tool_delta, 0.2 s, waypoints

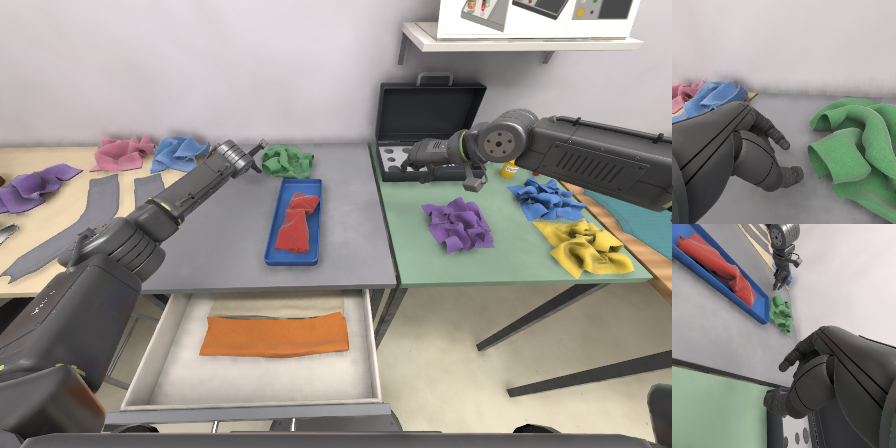R 183 346 450, 0 94 34, -87 -17 46, 17, tips 13 18 104, 13 60 105, 5 36 62, -9 34 55, -18 33 50. L -257 452 632, 26 86 44, 71 14 -69, 13, tips 13 -21 105, 13 -57 106, 6 -37 62, -8 -34 56, -18 -33 50. Base. Head 0 49. Camera 1268, 0 75 66, 100 0 0

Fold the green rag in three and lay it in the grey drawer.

R500500500500501500501t499499500i500500500m500500501r500500500l500500500 L500500500500500500501t500500500i500501500m500500499r500499499l500500500 B500500500
